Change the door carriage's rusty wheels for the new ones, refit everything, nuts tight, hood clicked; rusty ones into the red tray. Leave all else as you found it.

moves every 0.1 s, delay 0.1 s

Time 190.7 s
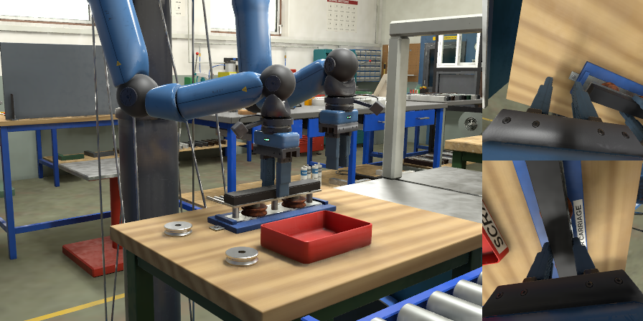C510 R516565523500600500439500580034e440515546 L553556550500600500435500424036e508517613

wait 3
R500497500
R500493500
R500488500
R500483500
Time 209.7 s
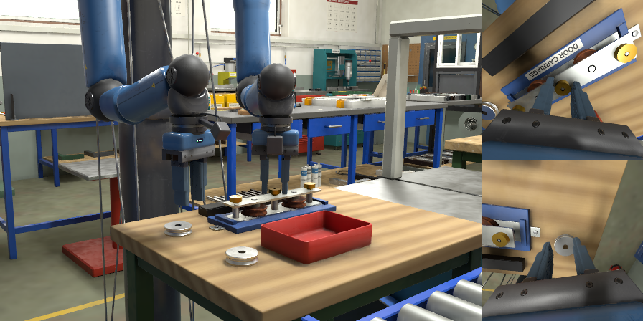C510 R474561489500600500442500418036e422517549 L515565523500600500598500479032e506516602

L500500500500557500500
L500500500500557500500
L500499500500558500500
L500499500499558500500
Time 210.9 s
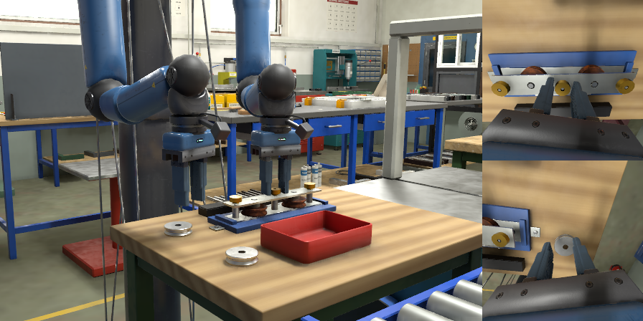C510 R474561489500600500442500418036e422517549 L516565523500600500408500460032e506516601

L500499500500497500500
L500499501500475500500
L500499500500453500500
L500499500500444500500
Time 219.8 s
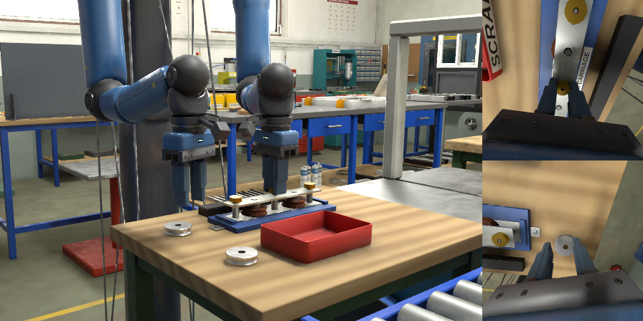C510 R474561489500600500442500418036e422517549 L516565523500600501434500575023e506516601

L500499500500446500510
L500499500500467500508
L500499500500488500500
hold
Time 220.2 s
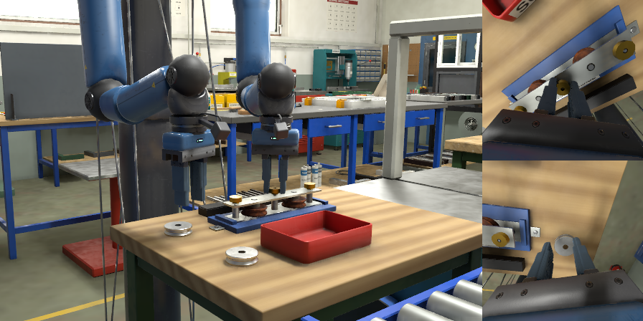C510 R474561489500600500442500418036e422517549 L516565523500600501401500511023e506516601

hold
hold
hold
hold
L500500501500524500500
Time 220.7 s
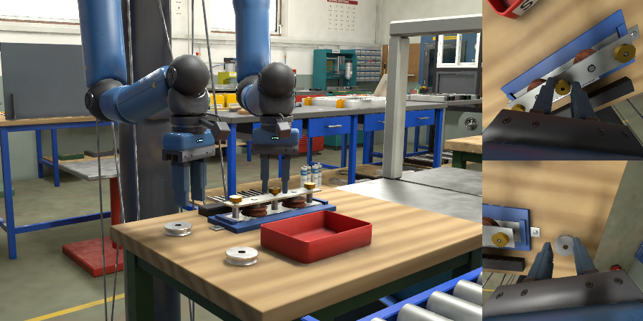C510 R474561489500600500442500418036e422517549 L516564523500600500400500509031e506516601

L500500501500549500500
L499500500500556500500
L499500500500556500500
L500500500500556500500
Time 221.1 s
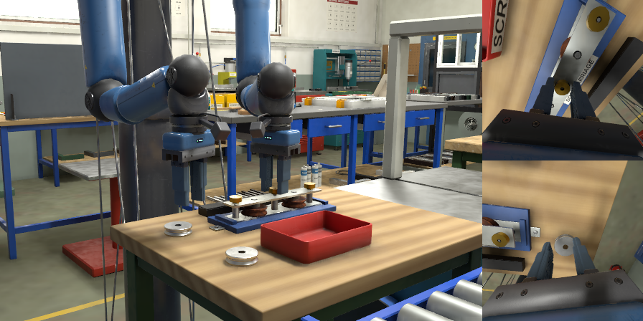C510 R474561489500600500442500418036e422517549 L515564523500600501429500570031e506516601

L501500500500556500500
L500500500500556500500
L500500500500556500500
L500500500500557500500
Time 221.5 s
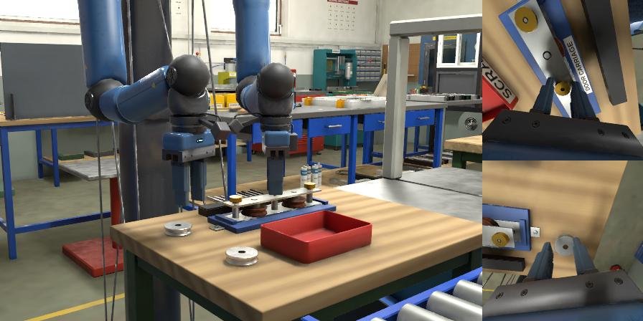C510 R474561489500600500442500418036e422517549 L515565523501600500507500600031e506516602

L500499500500556500500
L500499500500556500500
L500500500500556500500
L500500500500556500500
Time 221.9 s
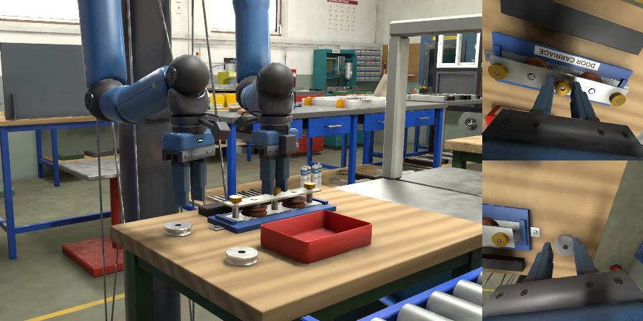C510 R474561489500600500442500418036e422517549 L515565523501600500581500559031e506516602

L500500501500557500500
L500500501500557500500
L500500500500556500500
L500500500500556500500
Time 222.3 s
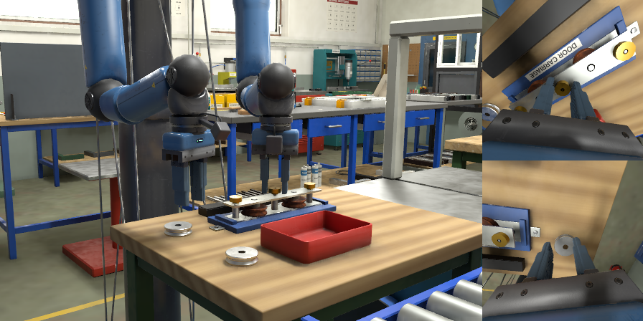C510 R474561489500600500442500418036e422517549 L516565523500600499597500476031e506516602

L500499500500553500482
L500499500500535500500
L500500500500516499500
hold
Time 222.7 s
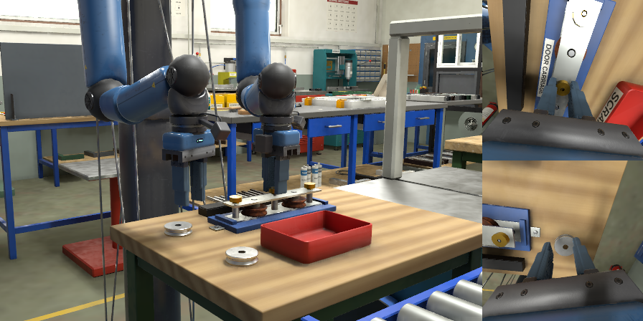C510 R474561489500600500442500418036e422517549 L516565523500600500564500423024e506516602

L499500500500497500500
L499500500500476500500
L500500500500454500500
L500500500500445500500
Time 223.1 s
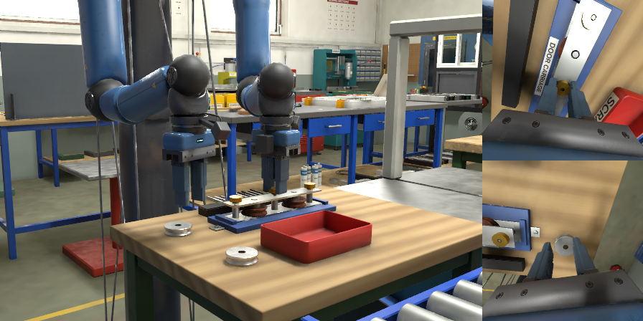C510 R474561489500600500442500418036e422517549 L516565523500600500580500440023e506516602

L500500500500443500500
L500499500500443500500
L500499500500443500500
L500499500500443500500
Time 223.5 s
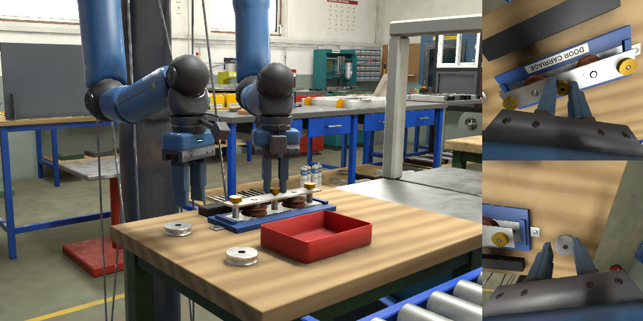C510 R474561489500600500442500418036e422517549 L515565523500600500597500523023e506516602

L500499500500443500500
L500499500500442500500
L500499500500443500500
L500499500500443500500
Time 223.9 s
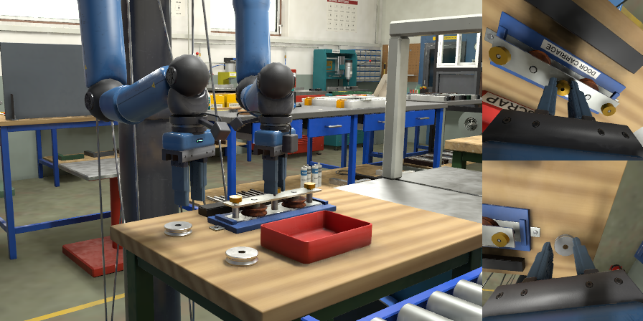C510 R474561489500600500442500418036e422517549 L515564523500600500545500590023e506516602

L500499500500443500500
L500499500500443500500
L500499500500443500500
L500499500500443500500
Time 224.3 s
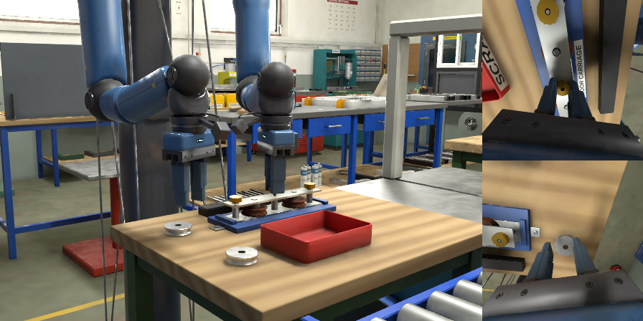C510 R474561489500600500442500418036e422517549 L516564523500600500460500591023e506516601

L500500501500443500500
L500500501500443500500
L500499500500447500500
L500499500500467500500
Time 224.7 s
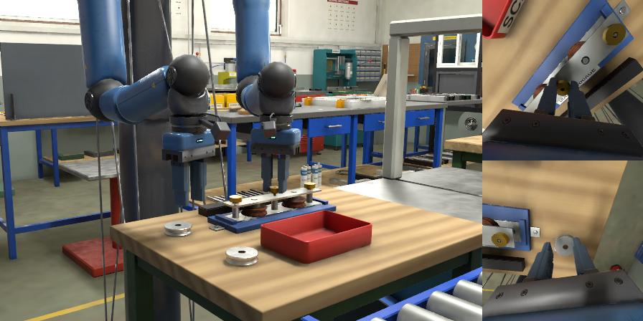C510 R474561489500600500442500418036e422517549 L515564523500600500404500528023e506516601

hold
hold
hold
L499499500
L500498500
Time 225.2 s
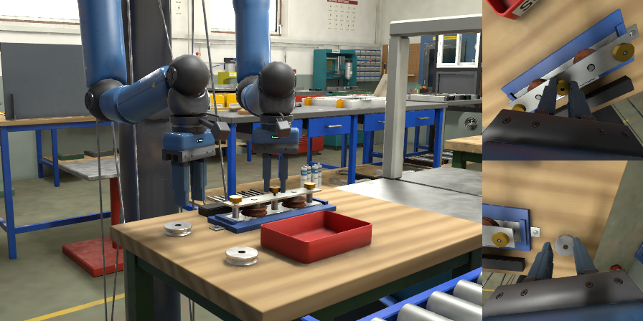C510 R474561489500600500442500418036e422517549 L516564523500600500400500510023e506516601

L500496500
L500494500
L500491501
L503489502500503500500
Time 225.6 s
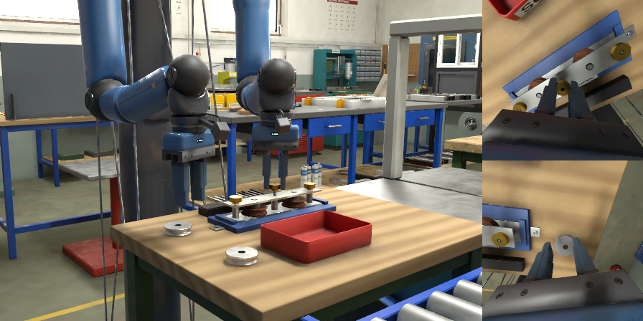C510 R474561489500600500442500418036e422517549 L515562523500600500400500510023e506516601

L516491505500518500500
L531494510500534500500
L542498514500541500500
L548501516500543499500
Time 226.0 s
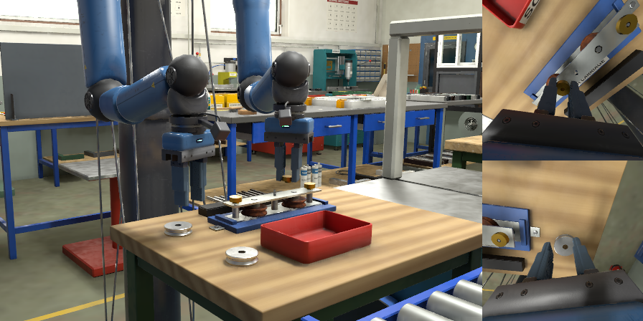C510 R474561489500600500442500418036e422517549 L525559526499600500410499544023e507516602

L550504516500544499500
L549506516500544499500
L549508516500543499500
L548511516500543499500
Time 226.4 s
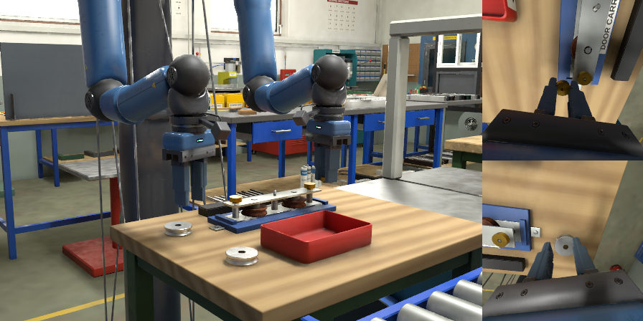C510 R474561489500600500442500418036e422517549 L547561534500600500456500590023e511516604

L547517515500543499500
L543522513501543499500
L531525510500544499500
L519526506500541500500
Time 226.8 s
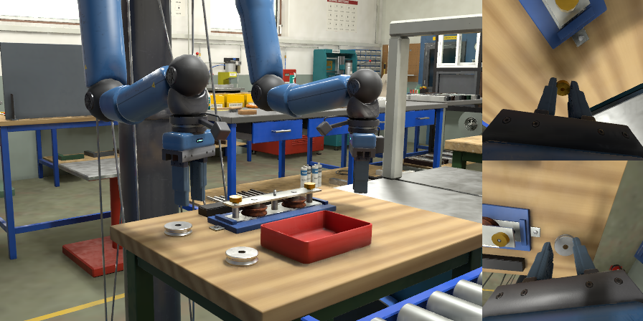C510 R474561489500600500442500418036e422517549 L566569540500600500521500598023e516515603

L509520503500525500500
L502511500
L499505500500501499500
L499502500500500499510
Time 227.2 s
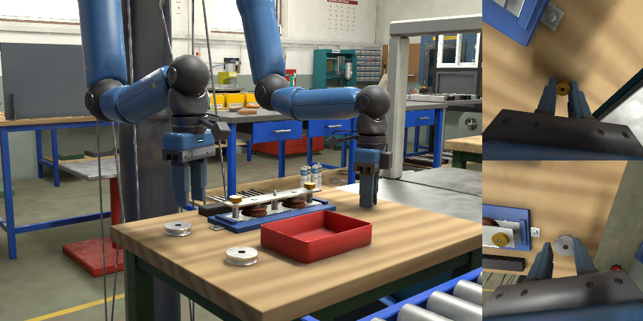C510 R474561489500600500442500418036e422517549 L570577541500600500550500587023e518515602

hold
hold
hold
hold
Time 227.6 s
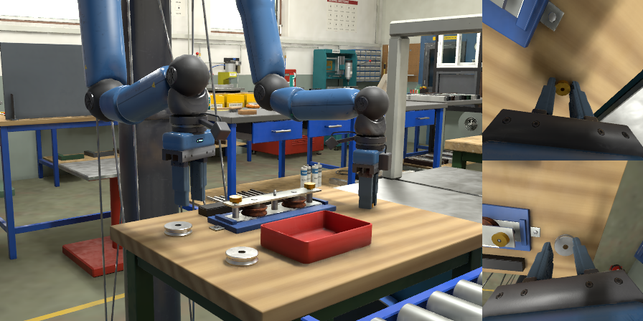C510 R474561489500600500442500418036e422517549 L570577541501600500550500587033e518515602

hold
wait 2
R508495507500495500500 L500497500
R517490514500491500500 L500495500
R526490521500490500500 L500492501
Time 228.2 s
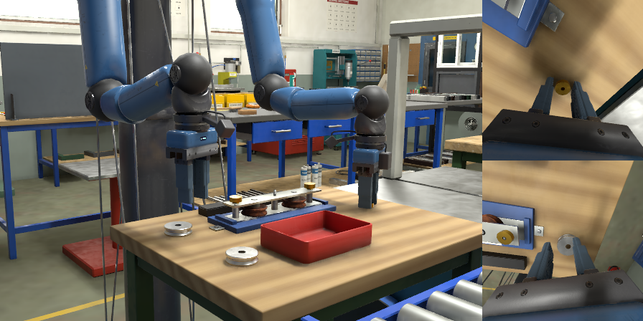C510 R476560491500600500447500415036e423517549 L570576541501600500550500587033e518515602

R532493527500490500500 L500489501500504500500
R533496528500490500500 L498487500500522500500
R530499525500490500500 L494486500500541500503
R522503518500490500500 L489486499500549500500
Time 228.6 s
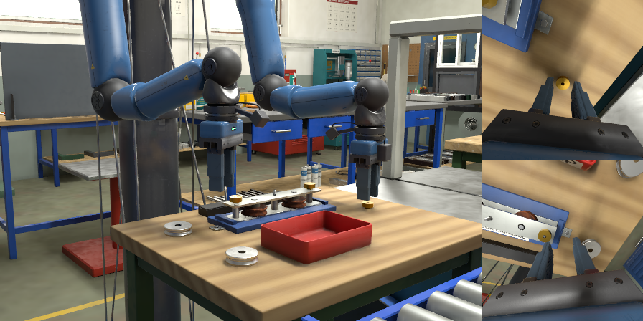C510 R490557503500600500460499408036e426517548 L569571541501600500569500573033e518515602

R514506511501491500500 L484486499500551500500
R506505505501494499500 L480487499501552500500
L478488498501552500500
L477489498500551500500
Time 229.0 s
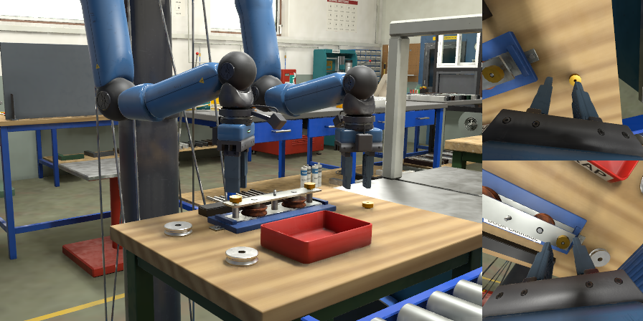C510 R495560507500600500471500404036e428517547 L562565541501600500600499502036e515516604

R500499500 L477490499500551501500
L477491499500551501500
L477492499500551500500
L477493498500551500500
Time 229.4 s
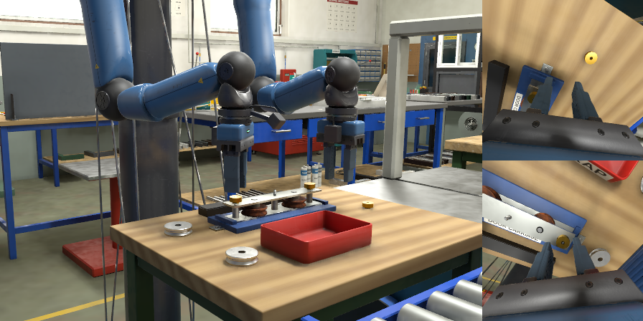C510 R495559507500600500471500404036e428517547 L551561540500600500572500431036e511516607

L478494499500551500500
L479496499500552500500
L482497499500551500500
L485498499500551501500
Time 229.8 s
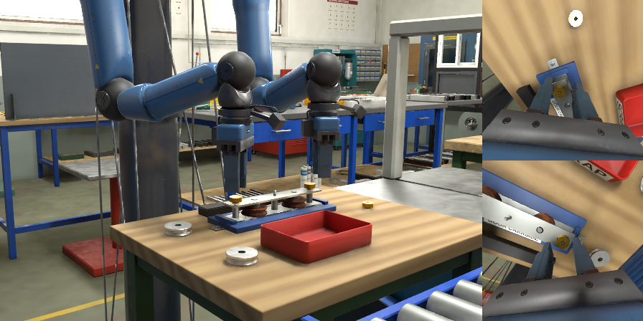C510 R495559507500600500471500404036e428517547 L542559539500600500501500400036e508517610

L487500499500551501500
L491502500500551500500
L494503500500548500500
L497502500500529500500
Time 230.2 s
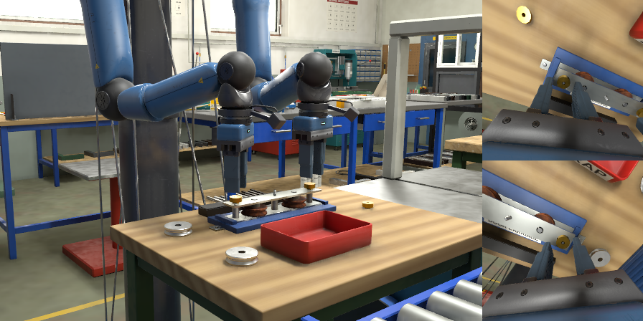C510 R495559507500600500471500404036e428517547 L537559539500600500430500428036e507517611

L499501500500510500500
hold
hold
R500505500500502500500 L500504500500501500500
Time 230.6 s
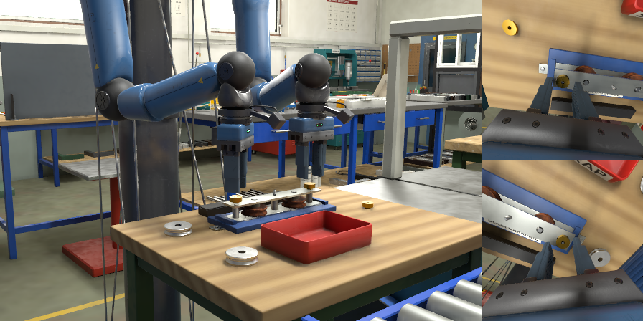C510 R495559507500600500471500404036e428517547 L536559539500600500419500442036e507517611

R500510500500504500500 L499509500500503500500
R500511500 L499511500
R500510500 L500511500
R500508500 L500508500
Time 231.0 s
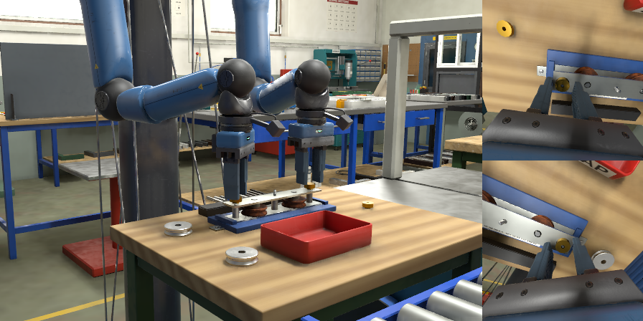C510 R495564507500600500468500405036e428517548 L536563539500600500417500444036e507517612

R500505500 L500505500
hold
hold
R500500500500500500477 L500500500500501500477
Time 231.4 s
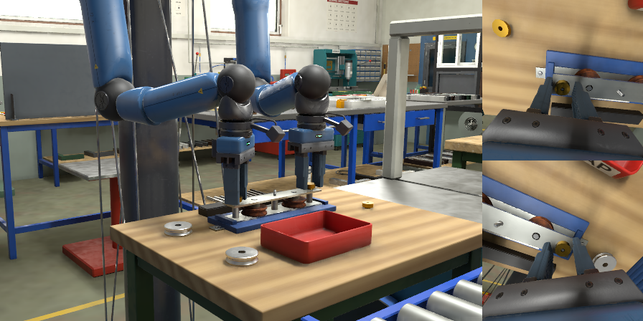C510 R495565507500600500468500405036e427517548 L536565539500600500417500444036e507517612

hold
hold
R500499500
hold
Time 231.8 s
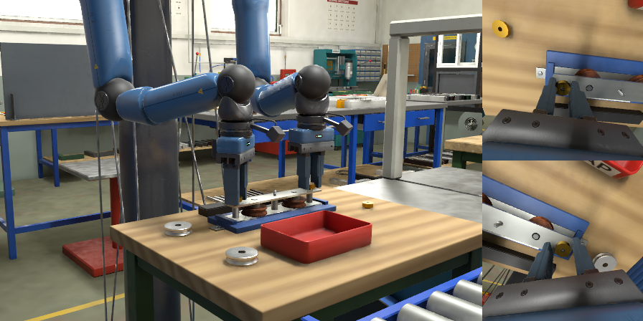C510 R495566507500600500468500405032e427517548 L536565539500600500417500445025e507517612

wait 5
R500499501
hold
hold
R500499501500475500500 L500499500500475500500
R500499501500450500500 L500499500500450500500
